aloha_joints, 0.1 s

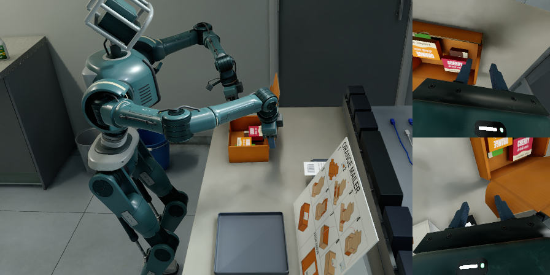R joints 96 33 -98 72 -69 70 -144, 584 -133 152, 9 38 -92, -1 92 38, 58. L joints 93 46 -98 117 78 -80 71, 441 162 105, 21 -1 -98, 2 100 0, 40. Torso joints 413. Base. Camera 597 -1465 1001, -15 83 -53, 99 13 -9
[1.627, 0.805, -1.705, 2.038, 1.361, -1.393, 1.238, 0.37, 1.677, 0.583, -1.702, 1.262, -1.204, 1.218, -2.520, 0.53, 0.413, 0.000, 0.000, 0.000]

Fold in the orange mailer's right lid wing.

[1.627, 0.805, -1.704, 2.037, 1.361, -1.393, 1.237, 0.37, 1.677, 0.584, -1.702, 1.263, -1.205, 1.218, -2.519, 0.50, 0.413, 0.000, 0.000, 0.000]
